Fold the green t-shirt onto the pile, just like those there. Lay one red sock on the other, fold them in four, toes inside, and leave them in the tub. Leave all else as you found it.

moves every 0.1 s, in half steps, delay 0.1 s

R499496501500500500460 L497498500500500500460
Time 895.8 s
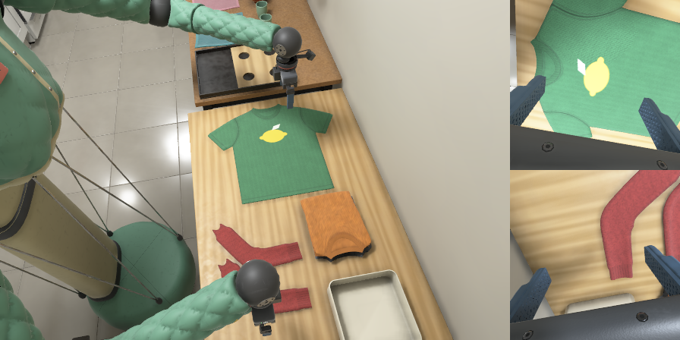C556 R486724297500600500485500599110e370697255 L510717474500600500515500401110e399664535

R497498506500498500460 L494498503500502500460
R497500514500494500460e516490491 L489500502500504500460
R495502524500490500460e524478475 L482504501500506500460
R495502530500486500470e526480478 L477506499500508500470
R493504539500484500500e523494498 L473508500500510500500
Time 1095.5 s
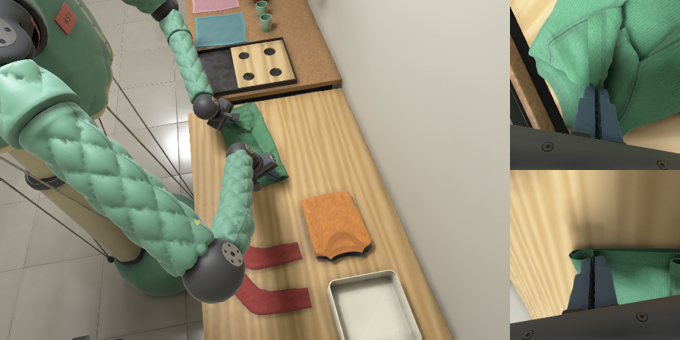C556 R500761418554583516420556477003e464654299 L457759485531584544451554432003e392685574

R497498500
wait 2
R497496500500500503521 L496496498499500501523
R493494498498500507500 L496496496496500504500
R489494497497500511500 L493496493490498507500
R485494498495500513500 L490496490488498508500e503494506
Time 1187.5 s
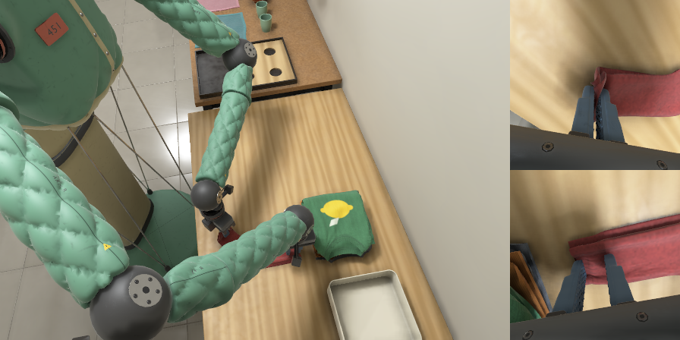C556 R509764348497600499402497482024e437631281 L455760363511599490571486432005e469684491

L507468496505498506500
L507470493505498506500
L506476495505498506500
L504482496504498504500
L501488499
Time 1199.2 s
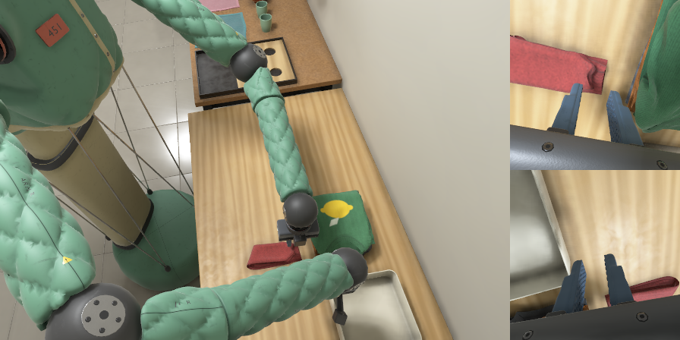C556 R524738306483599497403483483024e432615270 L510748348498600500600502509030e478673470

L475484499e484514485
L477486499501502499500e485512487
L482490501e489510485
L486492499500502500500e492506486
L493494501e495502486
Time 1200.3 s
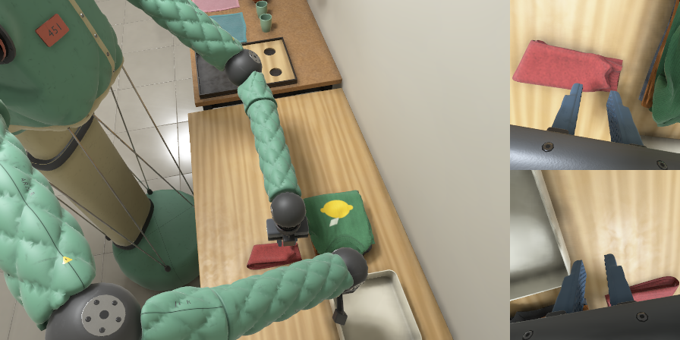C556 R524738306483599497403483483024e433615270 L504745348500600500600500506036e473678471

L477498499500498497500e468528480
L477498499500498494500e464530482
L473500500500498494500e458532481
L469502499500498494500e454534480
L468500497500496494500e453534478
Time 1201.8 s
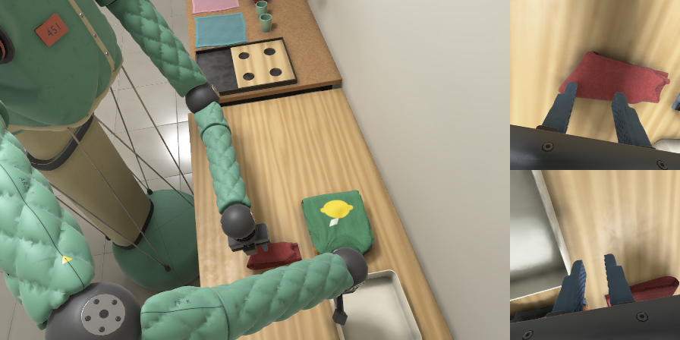C556 R524738306483599497403483483024e433615271 L481751345517598503597482515042e435705465

L489530500500498492500e457516477
L496526501e456512476
L499526501e464508476
L498524504e475504479
L499520501e481502479
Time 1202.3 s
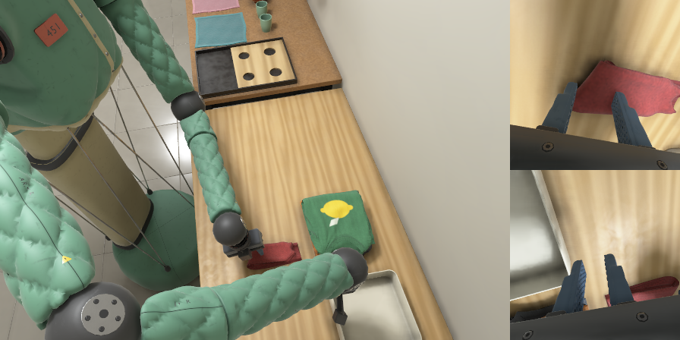C556 R524738306483599497403483483024e433615271 L478759344522597504596477516042e422710462

L500518503e481502479
L499512501e484500480
L497508503e484500480
L499502501
hold
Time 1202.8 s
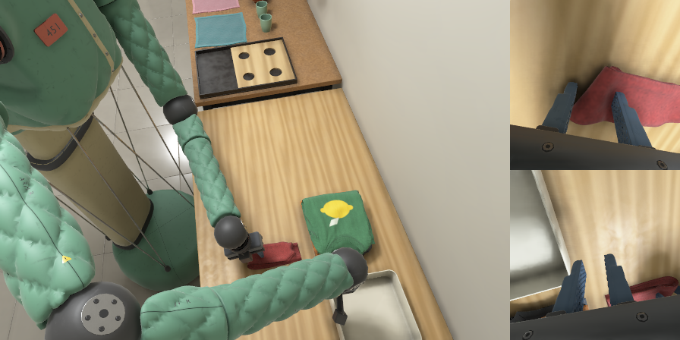C556 R524738306483599497403483483024e433615271 L478764344522597503596477516042e415711459

hold
L500502503500500500497
L500502503500500497500
L503502503500500497497
L503502503502500496500
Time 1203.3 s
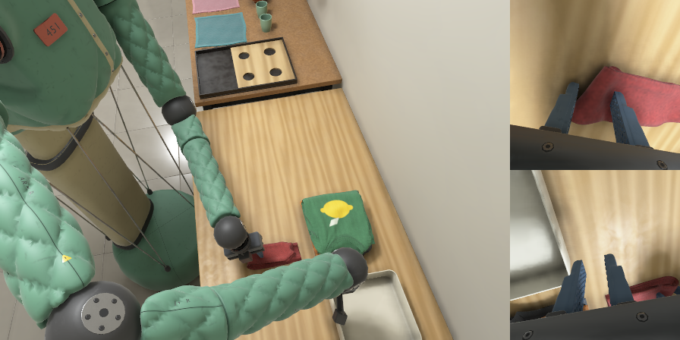C556 R524738306483599497403483483024e433615271 L478764344523597504596477516036e415711459

L506500503500500494497
L506500503500500494500
L506500503500500494497
L506500503
L506500503500500494497
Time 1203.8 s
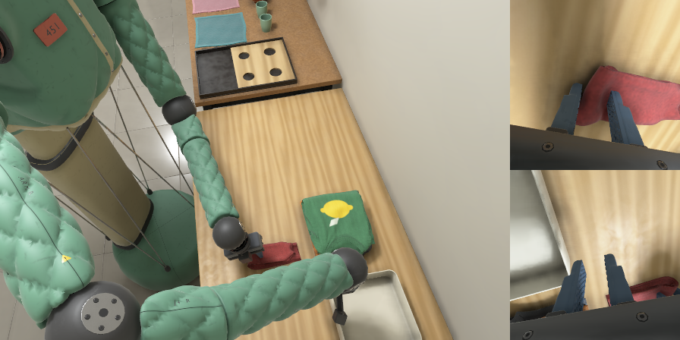C556 R524738306483599497403483483024e433615271 L479764344526596504595474515031e416711459

L506500503
L504500504500498494497
L506500503500498494500
L504498502500500494497e500498489
L506500503e494498484
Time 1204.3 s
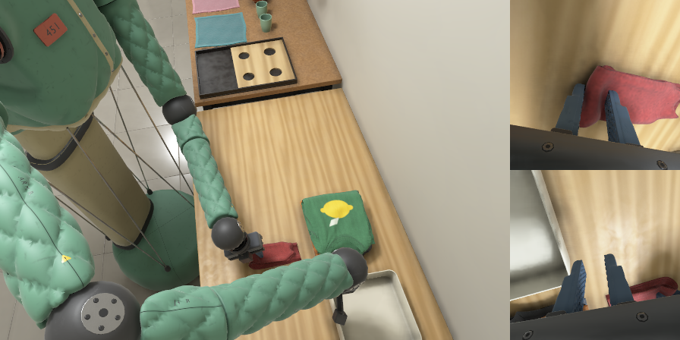C556 R524738306483599497403483483024e433615271 L480764345529595505594470516022e416711460

L503498503500500494497e495498486
L503498503
L501498501502500496497
L503498503500500494500
L501496501499500496497
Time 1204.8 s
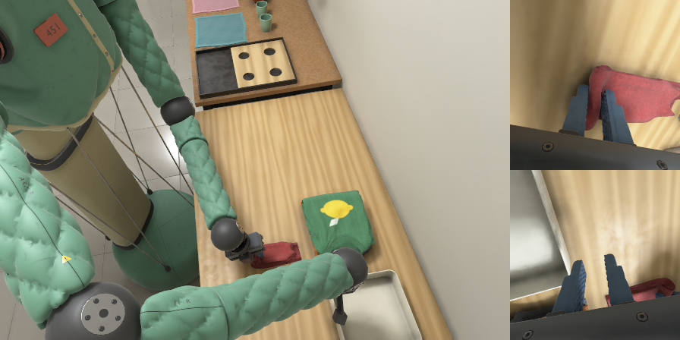C556 R524738306483599497403483483024e433615271 L481764345534594506593466515017e414712459

L501496504500500497500
L500496503500500497497
L501496501500500497500
L501498501500500497497
L500498503500500500500
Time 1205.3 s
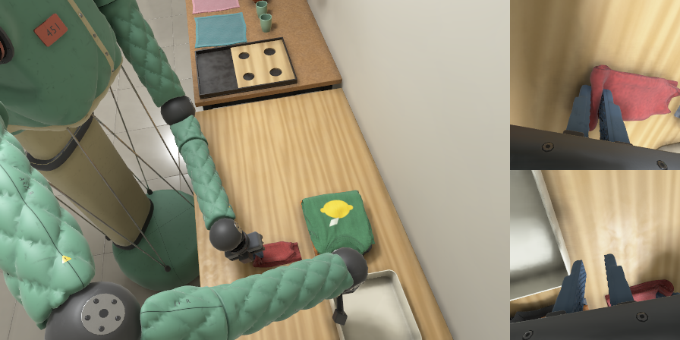C556 R524738306483599497403483483024e433615271 L482763345536593506592464515009e414712459

hold
hold
L499498501
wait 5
L499498501500500500497
hold
hold
hold
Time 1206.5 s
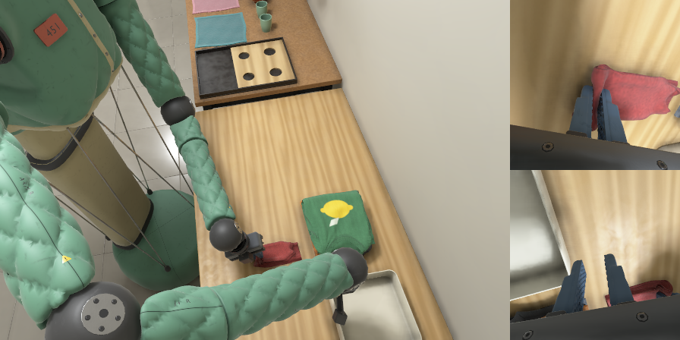C556 R524738306483599497403483483024e433615271 L482764345536593506592464515007e414712459

L498494504
L500490503
L500484503499500501500
L501480501498500504500
L503478503500500506500
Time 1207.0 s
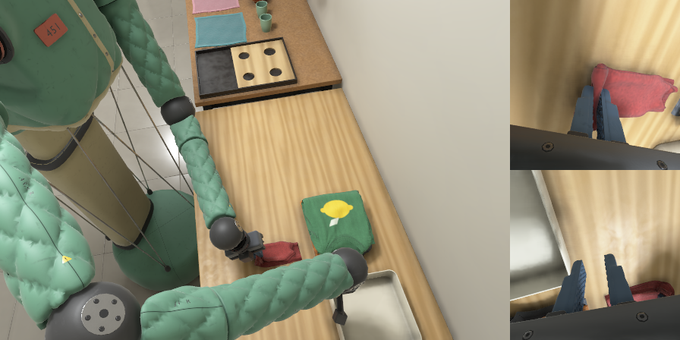C556 R524738306483599497403483483024e433615271 L482761345534594505593465516007e414712459

L503476503500500506500
L506478503498500507500
L507480505498500507500e520492489
L507484505500500506500
L506488503
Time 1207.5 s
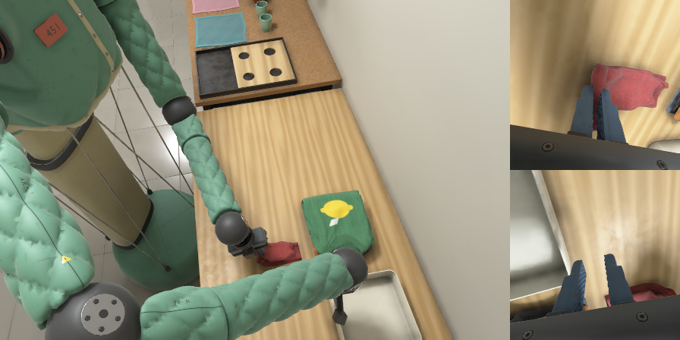C556 R524738306483599497403483483024e433615271 L484757345529596505594471516007e416711459

L501492501499500501500
L499494501
hold
hold
hold
L500496503500500503500
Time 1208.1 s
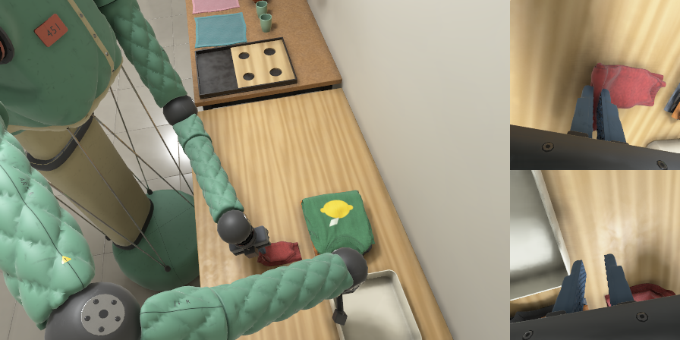C556 R524738306483599497403483483024e433615271 L484756345528596504595472516007e416711458

L503494503
L506490503500500506500
L508488503498500507500
L511486503498500510500
L513488505498500513500
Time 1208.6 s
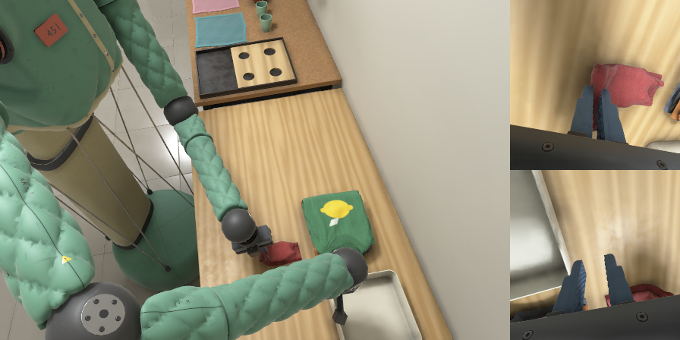C556 R524738306483599497403483483024e433615271 L486754345524597504596476516007e417710457

L515488505497500514500
L515490505497500514500
L517490503497500514500
L517490503497500514500
L518490502497500514500
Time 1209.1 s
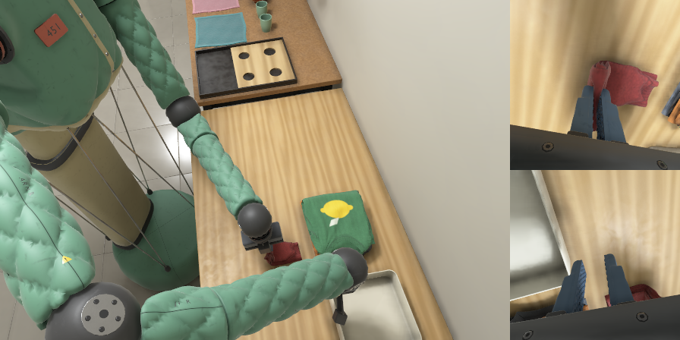C556 R524738306483599497403483483024e433615271 L490752346511599502598489517007e420709455

L517492503498502515500e532480479
L518494505498500515500
L520496506497500514500
L520496506498500515500
L517496506498500515500
